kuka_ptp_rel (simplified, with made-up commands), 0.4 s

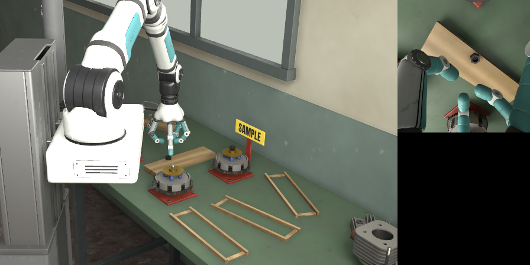R joints -72 54 89 0 37 51, 238 558 97, 0 -1 -100, 93 36 0, 33, tips 0 -25 132, 112 -36 129, 14 20 133, -15 20 133, -109 -35 133. Torso joints 785. Base. Camera 229 -1237 904, 6 92 -39, 100 -5 4

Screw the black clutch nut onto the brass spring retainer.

PTP_REL {A1 -0.67, A2 4.81, A3 -5.85, A4 0.14, A5 1.08, A6 -3.68}
GRIP(33.6)
SET_index({index_x -0.2, index_y 0.2, index_z 1.4})
SET_little({little_x -1.7, little_y -0.1, little_z -1.8})
